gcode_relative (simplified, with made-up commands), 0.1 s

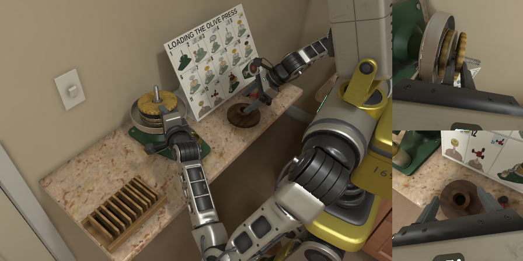R 381 -169 73, 54 35 -77, 54 -84 0, 84. L 545 98 147, 82 -56 -11, 9 -7 99, 14. Base. Camera 35 668 827, 39 -58 -71, -83 -55 -1

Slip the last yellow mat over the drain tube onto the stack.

T2 G91 G1 X0.0 Y0.0 Z0.0 A0.0 B0.0 C0.0 S0.0
